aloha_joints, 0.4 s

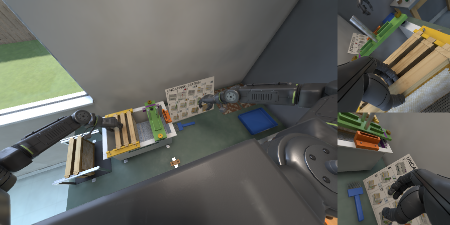R joints 92 83 -131 107 91 -17 -18, 423 -360 296, 0 0 -100, 82 57 0, 24, tips 13 21 104, 20 57 105, 5 57 105, -9 34 56, -18 33 50. L joints 58 46 -88 80 111 -48 -75, 483 179 238, 0 -1 -100, -1 100 -1, 21, tips 13 -22 105, 20 -56 105, 5 -56 105, -9 -36 47, -18 -35 43. Torso joints 933. Base. Head -19 57. Camera 120 -22 864, 51 -18 -84, -33 -94 0
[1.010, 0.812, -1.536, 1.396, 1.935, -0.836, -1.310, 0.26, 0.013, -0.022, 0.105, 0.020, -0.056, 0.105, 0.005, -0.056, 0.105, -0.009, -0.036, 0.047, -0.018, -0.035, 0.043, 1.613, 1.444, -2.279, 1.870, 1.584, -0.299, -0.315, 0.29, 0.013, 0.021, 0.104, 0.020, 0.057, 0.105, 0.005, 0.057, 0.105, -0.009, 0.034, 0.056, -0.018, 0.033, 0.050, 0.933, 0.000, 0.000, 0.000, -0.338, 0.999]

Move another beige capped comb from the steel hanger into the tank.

[1.003, 0.809, -1.533, 1.385, 1.938, -0.838, -1.322, 0.08, 0.016, -0.050, 0.094, 0.018, -0.044, 0.101, 0.004, -0.044, 0.100, -0.009, -0.037, 0.047, -0.018, -0.035, 0.043, 1.612, 1.443, -2.279, 1.869, 1.586, -0.299, -0.317, 0.29, 0.013, 0.021, 0.104, 0.020, 0.057, 0.105, 0.005, 0.057, 0.105, -0.009, 0.034, 0.055, -0.017, 0.033, 0.050, 0.934, 0.000, 0.000, 0.000, -0.336, 0.999]
